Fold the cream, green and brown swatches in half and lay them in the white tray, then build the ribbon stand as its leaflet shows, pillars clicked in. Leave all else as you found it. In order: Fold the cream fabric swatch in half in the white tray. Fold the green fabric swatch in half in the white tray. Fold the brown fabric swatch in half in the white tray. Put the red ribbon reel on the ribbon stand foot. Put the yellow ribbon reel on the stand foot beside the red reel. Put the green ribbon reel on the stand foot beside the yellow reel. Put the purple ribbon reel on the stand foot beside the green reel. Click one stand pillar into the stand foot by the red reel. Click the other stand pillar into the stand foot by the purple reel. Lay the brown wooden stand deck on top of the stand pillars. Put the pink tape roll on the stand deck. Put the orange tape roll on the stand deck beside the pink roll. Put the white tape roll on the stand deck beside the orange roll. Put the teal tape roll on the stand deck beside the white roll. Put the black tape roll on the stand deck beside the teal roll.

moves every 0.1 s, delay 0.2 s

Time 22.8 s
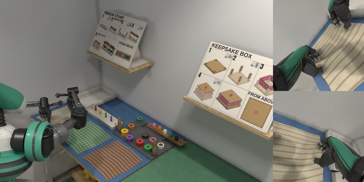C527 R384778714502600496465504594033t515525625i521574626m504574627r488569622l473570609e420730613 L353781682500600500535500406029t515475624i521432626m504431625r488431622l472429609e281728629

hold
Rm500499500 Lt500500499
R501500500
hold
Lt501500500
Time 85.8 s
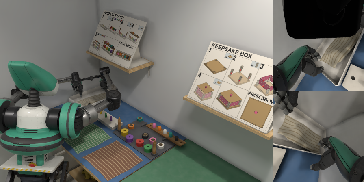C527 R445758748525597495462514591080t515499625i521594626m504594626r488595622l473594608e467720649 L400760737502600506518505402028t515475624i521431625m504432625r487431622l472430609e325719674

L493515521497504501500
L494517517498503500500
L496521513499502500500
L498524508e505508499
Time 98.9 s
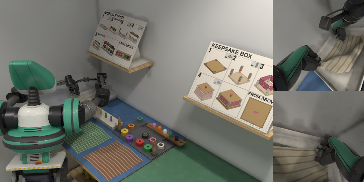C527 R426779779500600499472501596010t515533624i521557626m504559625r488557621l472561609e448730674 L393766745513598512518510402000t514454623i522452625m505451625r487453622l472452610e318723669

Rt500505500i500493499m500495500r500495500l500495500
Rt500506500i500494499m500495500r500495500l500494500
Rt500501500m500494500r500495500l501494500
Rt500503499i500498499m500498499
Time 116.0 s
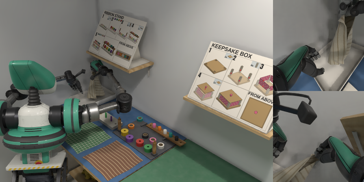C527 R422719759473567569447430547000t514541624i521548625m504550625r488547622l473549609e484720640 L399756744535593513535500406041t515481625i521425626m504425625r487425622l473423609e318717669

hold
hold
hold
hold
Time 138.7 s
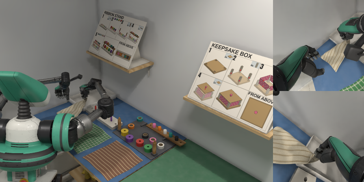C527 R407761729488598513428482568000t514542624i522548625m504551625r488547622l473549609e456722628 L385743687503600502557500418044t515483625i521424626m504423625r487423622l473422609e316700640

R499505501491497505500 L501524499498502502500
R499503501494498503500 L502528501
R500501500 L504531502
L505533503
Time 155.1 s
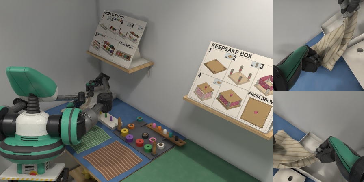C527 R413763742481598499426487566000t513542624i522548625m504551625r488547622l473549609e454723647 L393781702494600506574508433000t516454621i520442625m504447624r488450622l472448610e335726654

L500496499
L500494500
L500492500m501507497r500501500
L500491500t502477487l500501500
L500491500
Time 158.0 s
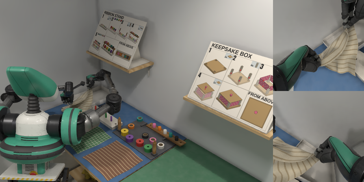C527 R415745740475595520432468566000t513542624i522548625m504551625r488547622l473549609e470720637 L389756703511598517557508418000t515453621i518442626m504450624r488452622l473450610e314714657

R502486495508504502500 L496479499504501498500
R503485496508504502500 L496479499504501498500
R503485496508504502500 L497479498504502498500
R502485495508504502500 L497479498504502499500
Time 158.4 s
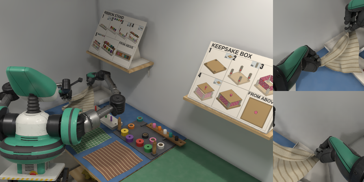C527 R416739739474591532437459566000t514542624i522548625m504551625r488547622l473549609e475719632 L388748703514596523555512417000t515453621i518442626m504450624r488452622l473450610e311711656

R501486494508503502500 L497479498504501499500
R501487495508503502500 L497479498504501499500
R501488495507503502500 L498479497503501499500e497486497
R501488495507503501500 L498479497503501500500e497479495
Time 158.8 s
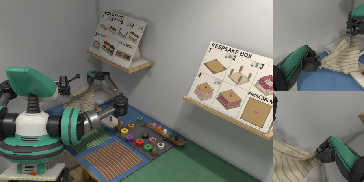C527 R417733738474586543441450564000t514542624i522548625m504551625r488547622l473549609e480718627 L387739702517594528554515417000t515453621i518442626m504450624r488452622l473450610e308708656

R501487494507503501500 L498479497503500500500e496478494
R500487494508503501500 L498479497503500500500e498483495
R501488495508503501500 L498479498503501500500e497488496
R500488495507503501500 L498479498503501499500
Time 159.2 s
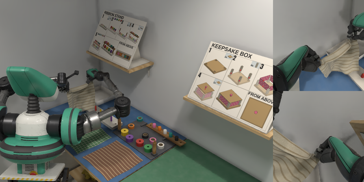C527 R418728736475581553445443561000t514542624i522548625m504551625r488547622l473549609e483717623 L386731701517593532553519418000t515453621i518442626m504450624r488452622l473450610e307700654

R501488495507503502500 L498479498503501499500
R500488495507503502500e505494491 L498479497503501500500
R501489495507503501500 L499481498503501500500
R499490495505502501500 L499484498503500500500
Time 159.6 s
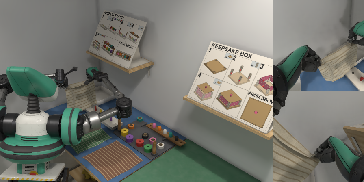C527 R418723735476575562449436557000t514542624i522548625m504551625r488547622l473549609e485716619 L385723701518592535552522417000t515453621i518442626m504450624r488452622l473450610e306697652

R500495497503501501500 L499491499
hold
R500499500 L500499500
hold
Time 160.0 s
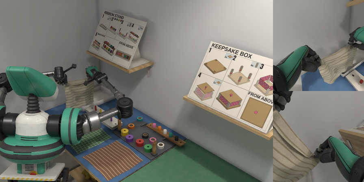C527 R418721734477571567451432555000t514542624i522548625m504551625r488547622l473549609e486715618 L385718701518591538552524418000t515453621i518442626m504450624r488452622l473450610e306695652

L500499499
hold
hold
hold
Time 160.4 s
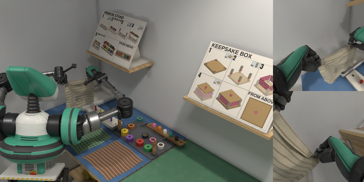C527 R418720734477571567451432555000t514542624i522548625m504551625r488547622l473549609e486715618 L385718700518591538552524418000t515453621i518442626m504450624r488452622l473450610e306695652

hold
hold
hold
hold
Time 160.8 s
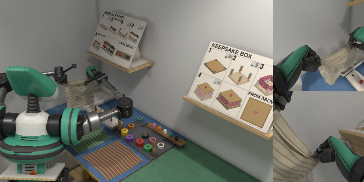C527 R418721734477571567450432555000t514542624i522548625m504551625r488547622l473549609e486715618 L385718700518591538552524418000t515453621i518442626m504450624r488452622l473450610e306695652

hold
hold
hold
hold
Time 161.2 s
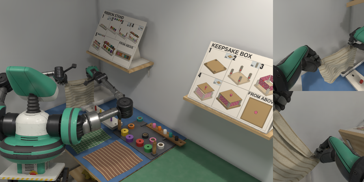C527 R418721734477571567450432555000t514542624i522548625m504551625r488547622l473549609e486715618 L385718700518591538552524418000t515453621i518442626m504450624r488452622l473450610e306695652

hold
hold
hold
hold
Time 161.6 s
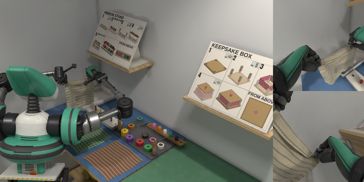C527 R418721734477571567450432555000t514542624i522548625m504551625r488547622l473549609e486715618 L385718700518591538552524418000t515453621i518442626m504450624r488452622l473450610e306695652

hold
hold
hold
hold
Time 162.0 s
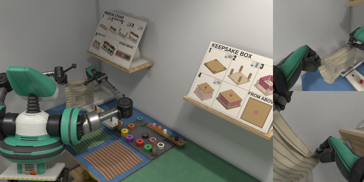C527 R418721734477571567450432555000t514542624i522548625m504551625r488547622l473549609e486715618 L385718700518591538552524418000t515453621i518442626m504450624r488452622l473450610e306695652

hold
hold
hold
hold
hold
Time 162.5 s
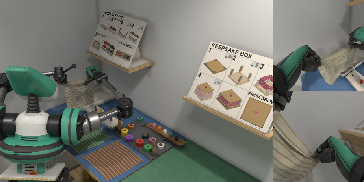C527 R418721734477571567450432555000t514542624i522548625m504551625r488547622l473549609e486715618 L385718700518591538552524418000t515453621i518442626m504450624r488452622l473450610e306695652

hold
hold
hold
hold
hold
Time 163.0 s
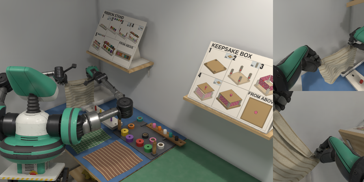C527 R418721734477571567450432555000t514542624i522548625m504551625r488547622l473549609e486715618 L385718700518591538552524418000t515453621i518442626m504450624r488452622l473450610e306695652

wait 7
B504499501
B512498503
B520497506
B525496507
B527496508
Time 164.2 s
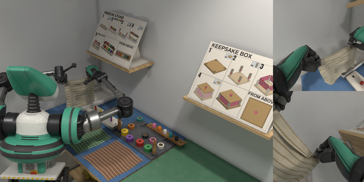C527 R417720738476571567450432554000t514542624i522548625m504551625r488547622l473549609e486715623 L385717704518591538553524419000t515453621i518442626m504450624r488452622l473450610e306695655

B524496507
B517497505
hold
hold
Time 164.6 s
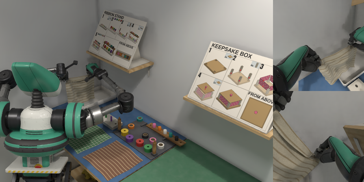C527 R416721749475571566449433553000t514542624i522548625m504551625r488547622l473549609e487715634 L384718715517591538554523419000t515453621i518442626m504450624r488452622l473450610e306695663

hold
hold
hold
hold
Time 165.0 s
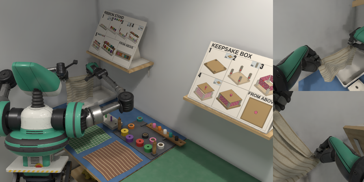C527 R416720749475571566449432553000t514542624i522548625m504551625r488547622l473549609e487715635 L384718714517591538554524420000t515453621i518442626m504450624r488452622l473450610e306695664

hold
hold
hold
hold
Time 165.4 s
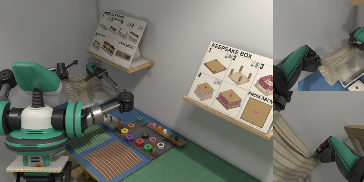C527 R416720749475571566449432553000t514542624i522548625m504551625r488547622l473549609e487715635 L384718715517591538554524420000t515453621i518442626m504450624r488452622l473450610e306695664

hold
R504500502 L504500502
R509499504 L508500505
R515500507501501500500 L513501508
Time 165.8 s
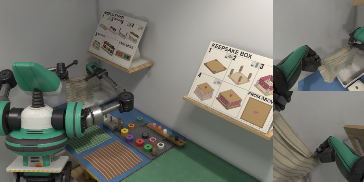C527 R416721749475571566449432553000t514542624i522548625m504551625r488547622l473549609e487715635 L384718715517591538555524420000t515453621i518442626m504450624r488452622l473450610e306695664

R519500510 L516501511
R521501511501501499500 L519501511500500501500
R521501511501500499500 L519501512
R521501510 L519501512
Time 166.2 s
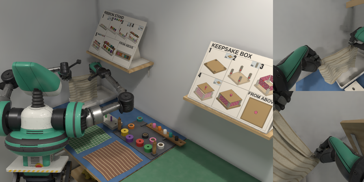C527 R423721753476570567449432553000t514542624i522548625m504551625r488547622l473549609e487716635 L390719719516591538554524420000t515453621i518442626m504450624r488452622l473450610e313695664

R521500511501501500500 L518501512
R521500511502501499500 L518501511500500500500e521498498
R522500511 L518501511e521493495
R522501510501501499500 L519500511e524492494
